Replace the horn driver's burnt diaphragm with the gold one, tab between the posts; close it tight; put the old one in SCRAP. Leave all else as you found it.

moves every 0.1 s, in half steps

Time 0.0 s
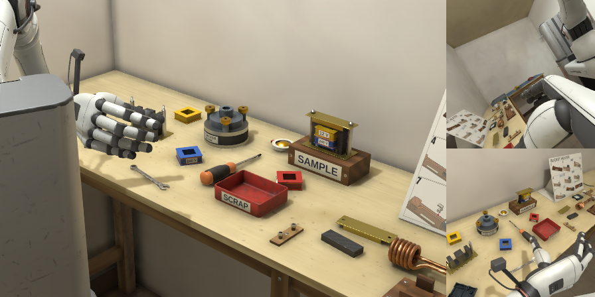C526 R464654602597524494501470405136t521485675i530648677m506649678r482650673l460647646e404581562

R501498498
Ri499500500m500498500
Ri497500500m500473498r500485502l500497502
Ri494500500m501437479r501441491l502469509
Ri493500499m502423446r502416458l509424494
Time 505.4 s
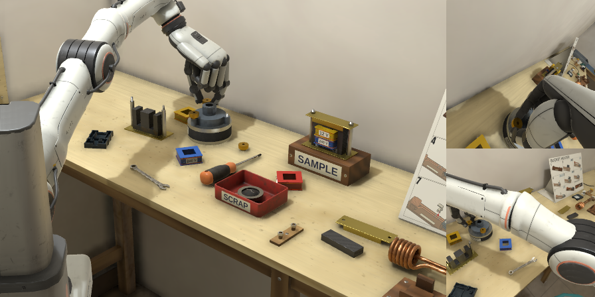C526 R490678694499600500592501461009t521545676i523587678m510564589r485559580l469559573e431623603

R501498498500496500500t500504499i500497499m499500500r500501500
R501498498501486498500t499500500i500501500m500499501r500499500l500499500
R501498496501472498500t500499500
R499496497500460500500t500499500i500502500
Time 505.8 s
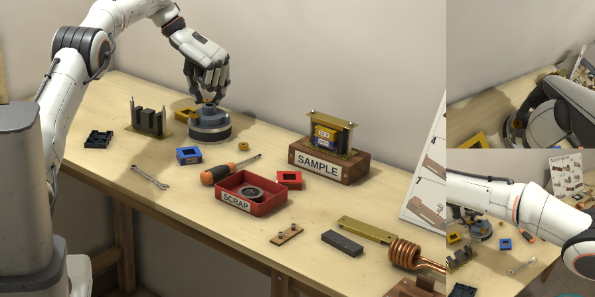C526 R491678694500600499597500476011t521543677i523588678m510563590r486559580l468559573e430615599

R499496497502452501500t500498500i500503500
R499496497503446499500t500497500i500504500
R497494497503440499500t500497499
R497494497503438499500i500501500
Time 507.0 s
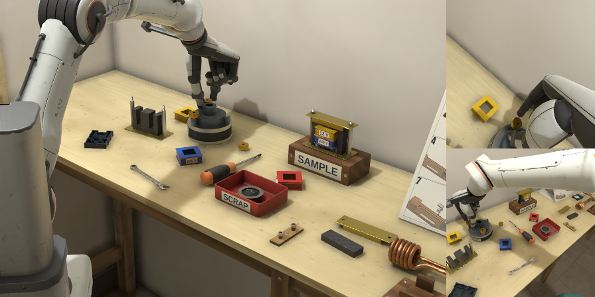C526 R490678694501600500554500584018t521539677i522595678m509561604r486557593l470556584e432588573

R501498498502490501500m500501502r500500501
Rl500500501
hold
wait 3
R497498497
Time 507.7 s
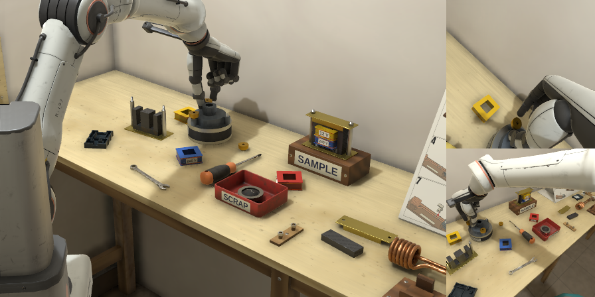C526 R490678694500600500552500585018t521539677i522595678m509562605r486557594l469556585e433588573

hold
hold
hold
Rt500505500i499496500
R500498500
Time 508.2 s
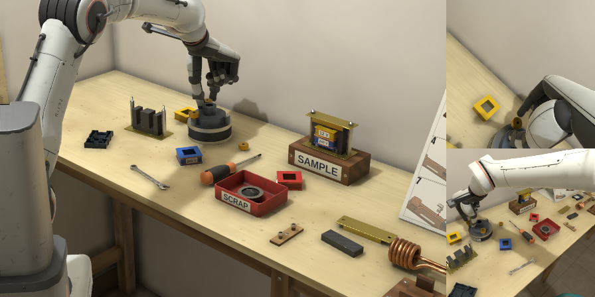C526 R490678694500600500552500585017t521540677i521594678m509562605r486557594l469556585e433588572

Rt500505500i500496500
R499498497499502502500t500504500i500496500
R499498497t500499500i500496500
R499498497500504500500i500496500
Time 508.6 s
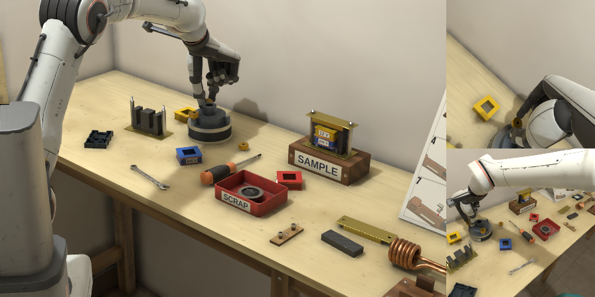C526 R490678694499600500553500585010t521544677i522589678m509562606r486557594l469556585e433588573

R499498497500516500500t500503499i500498499
R499500497500532500500t501509498i501494498m500500497r500500497l501500498
R499500497500546500500t501513497i501490497m500499495r500500496l501501496
R499498497500554500500t502512497i502489497r500500496
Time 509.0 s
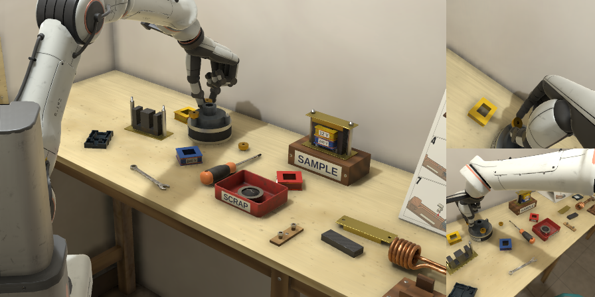C526 R490678694499600500570500571008t521546676i522588678m509562603r486557591l470556583e431588574

R499498497498562499500t502511497m500500495r500500496l501501496
R498498499498572499500m500500495r500500496l501501497
R498500499498580499500r500501496l501501497
R498500499496578499500m500500496r500501496l500501497
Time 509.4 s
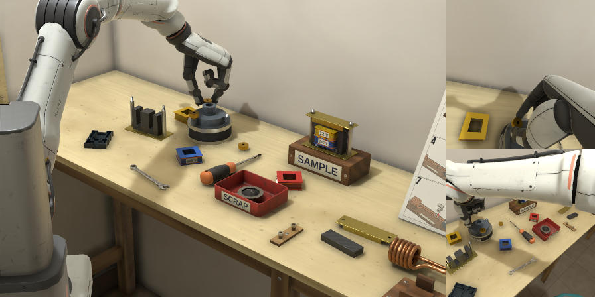C526 R490678694499600502597501526007t521546676i522588678m509562597r486557586l470557578e428594582

R500500500496574499500m500500496r500501496l500501497
R501500498496564499500
R501498498496556499500m500500496r500501496l500501497
R501500498497544501500
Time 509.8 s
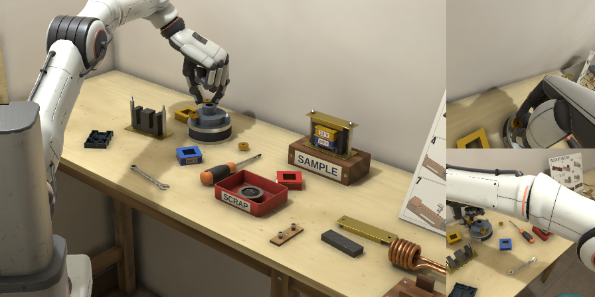C526 R490678695500600501597500476007t520546676i523587678m510562593r486558582l469559575e429611597

R499500497497534501500t503512497m500501497r499502498l500501498
R499500497497520501500
R499500497m500502498r499502499l500500499
hold
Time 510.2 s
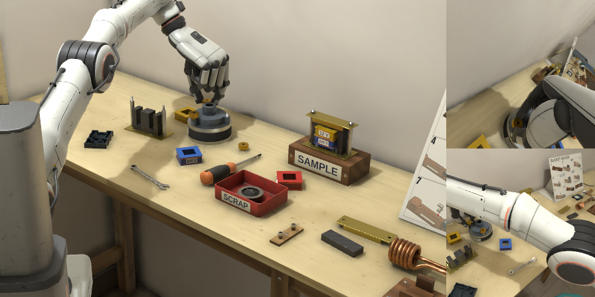C526 R490678695500600500592500461008t520546676i522587678m510563590r486560580l469560573e431623603

hold
R499500496500500500500
hold
R499498497500498500500t502507498i500494498
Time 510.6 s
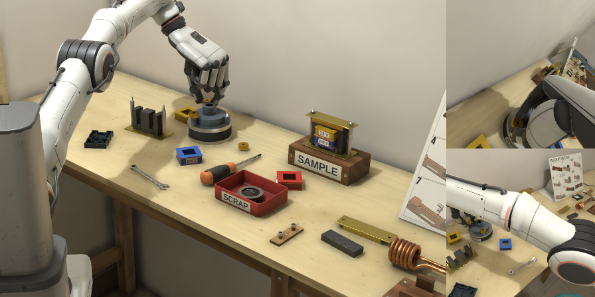C526 R490678694500600500592500461008t521546676i523587678m510564589r485561580l469559572e431623603

R501498498500490500500t500501500i500499500
R501498498500478500500t499499500i500501500
R501496498500466500500t499499500i500502500
R499496497503456499500t499498500i500502500
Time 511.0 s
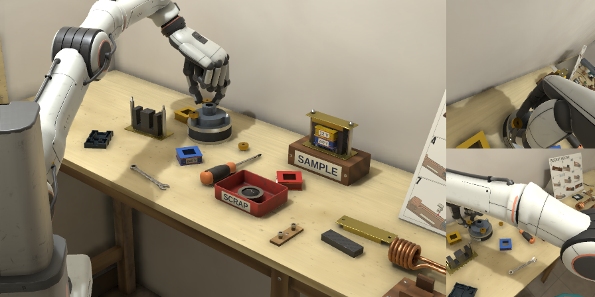C526 R490678695499600499597500476012t521544677i522589678m510564589r485561580l469559572e430613598

R499496497503448499500t499498500i500502500
R499494497503442499500t499497500i500502500
R499494497503438499500t500497500i500502500m500500503r500499502l500499502
R499494497504436499500i500502500m500498507l501498505
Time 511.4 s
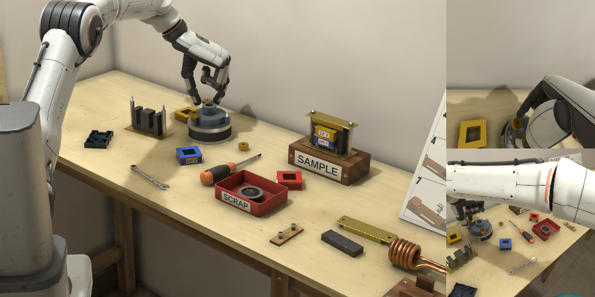C526 R490678694500600499598500518016t520541677i522591678m510564589r486560580l468559573e428597586

R499494497504436501500t501498500i499502500m500496508r500498509l502496506
R499494497502438501500t501499500m499500507r500498506l501498507
R501494498503438499500m499501506r500499504
R501496498504442499500m499501506r500500503l500501504
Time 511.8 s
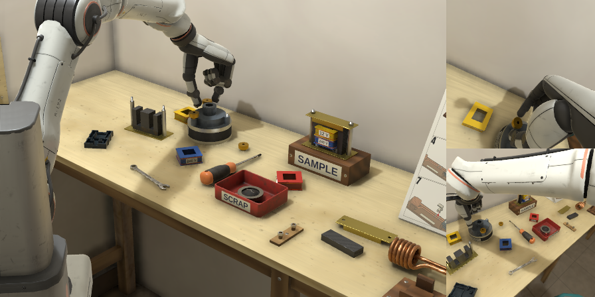C526 R490678694500600498579501562018t521539677i521594678m509562599r486558588l469556580e430590576

R501496498504446501500m500500503r500500503l501500502
R501496498504456501500m500500503r500500503l501500502
R503498499504470501500m500500503r500500503l501500502
R501498498502484501500r500500503l501500502
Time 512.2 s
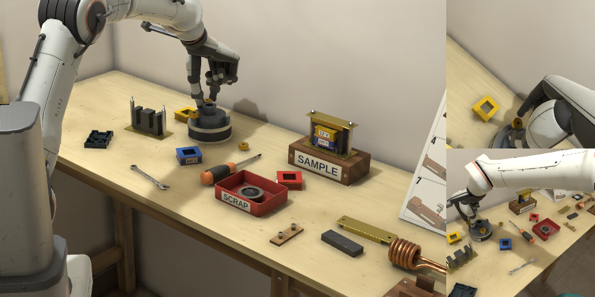C526 R490678694500600500554500584018t521539677i521594678m509562603r486558591l470556583e433588573

R501498498502494501500m500500503
Rr500499502
Rr500499501
Rt500503500i500498500
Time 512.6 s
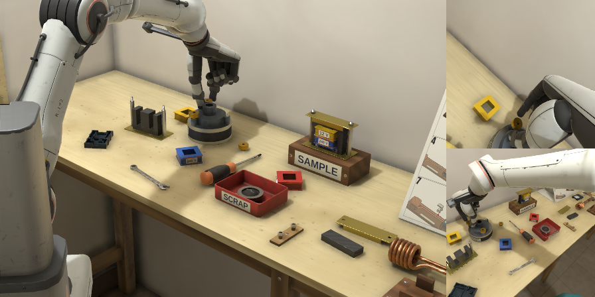C526 R490678694500600500552500585017t521539677i521594678m509561606r486557594l470556585e433588573

Rt500505500i500496500
R501498498500502500500
Rt500504500i500496500
R499498497t500504500i500496500
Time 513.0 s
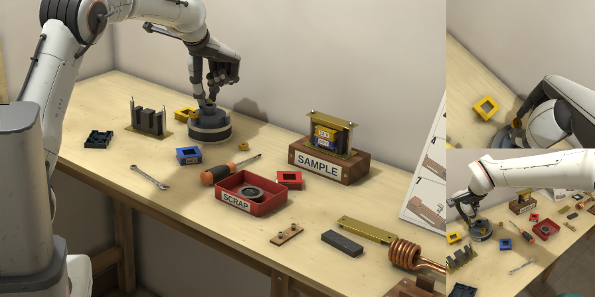C526 R490678694500600500553500585011t521544677i522590678m509561606r486557594l470556585e433588573

R499498497500502500500t500499500i500496500
R499498497500504500500i500498500
R499498497500516500500t500505499i500496499m500500499r500500499l500500499
R499498497500532500500t501511497i501492497m500500496r500500496l500500496
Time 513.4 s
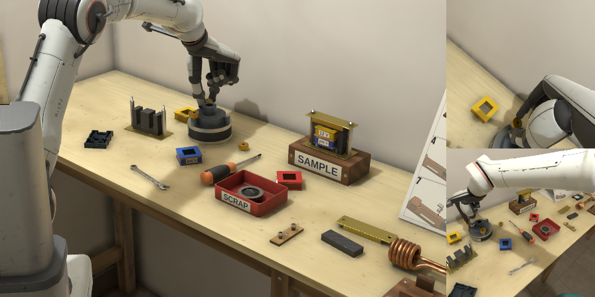C526 R490678694499600500560500580009t521545677i522588678m509562605r486557593l470556584e433588573

R497498497500546500500t501514496i502488496m500499495l501500496
R498498499498554499500t502512497m500500495r500500496l501501496
R498498499498562499500m500500495r500500496l501501496
R498498499498572499500m500500495r500500496
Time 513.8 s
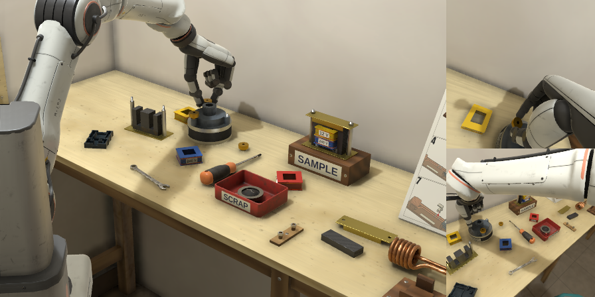C526 R490678694499600501588501547008t521546676i522588678m509562599r486557588l470557579e430590577

R500498500498578499500m500500496r500501496l500501497
R500498500498578499500m500500496r500501496l500501497
R500498500498574499500m500500496r500501496l500501497
R500498500496566499500m500500496r500501496l500501497
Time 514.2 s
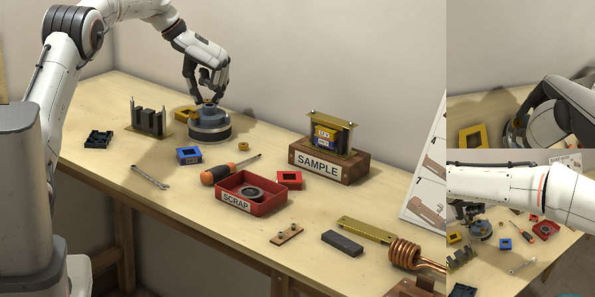C526 R490678694499600501600501492008t520545676i522587678m509562593r486558583l470558575e428602590

R501498498496556499500m500501496l500501497
R501498498498544499500r499502498
R501500498497534501500
R501500498497520501500t504513497m500501498r499502499
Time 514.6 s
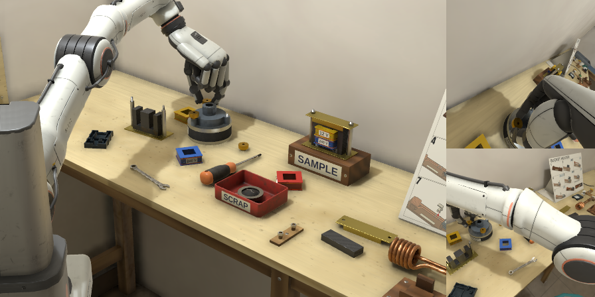C526 R490678695500600501592500462009t520545676i522587677m510563590r486559580l469559573e430620601

hold
R499498496
hold
Rt503511497i501491498r500501499
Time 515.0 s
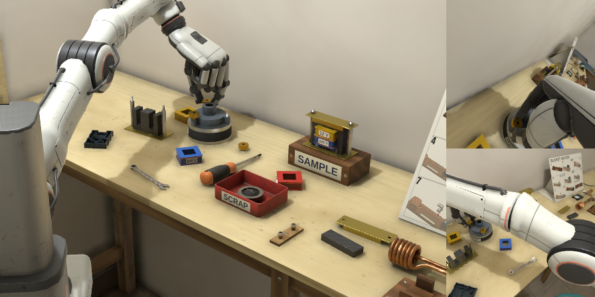C526 R490678695500600500592500461009t521545677i522587678m510564589r486560580l469559572e431623603

R501498498500494500500t501504499i501496499
R501498498500486500500t499500500i500501500r500499500
R501498496500472500500t500499500r500499500
R499496497501458498500t500498500i500502500
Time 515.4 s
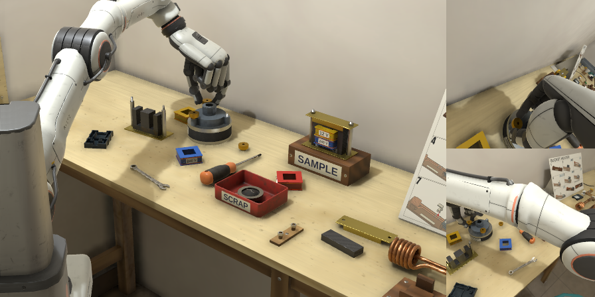C526 R490678694500600499597500476012t521543677i522589678m510564589r486560580l469559572e430615599

R499494497503452499500t500498500i500503500
R497494497503446499500t500497500i500504500
R499494497503440499500t500496500i500502500m500500503r500499502l500499502
R499494497502438501500i499501500m500499506
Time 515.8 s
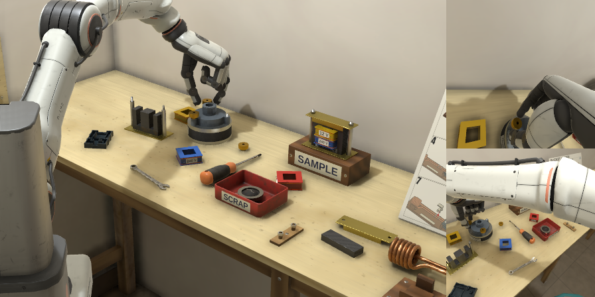C526 R490678694500600499598500518017t521540677i522592678m510563590r486559581l469558573e428599587

R499496497504438501500i499501500m500498510r500498508l501497507
R499496497504436499500m500497507r500499507l501499505
R499494497504436499500t501500500i500501500m499497506l501499504
R499494497502440501500m499499505r500500503l500500502
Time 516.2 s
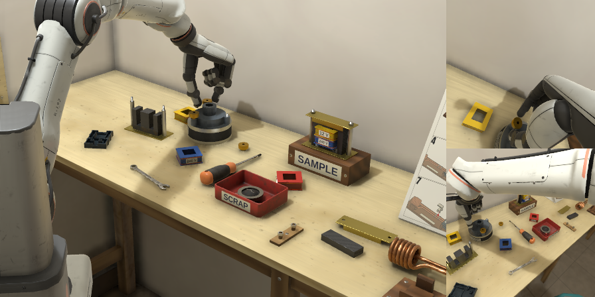C526 R490677694500600499579501562017t521539677i522594678m509560600r486558588l469557579e430590577

R501496498502444501500m500500503r500500503l500500502
R503498499504450501500m500501503r500500503l500500502
R503498499504462499500r500500503l501500502
R501498498504476499500m500501502r500500503l501500502
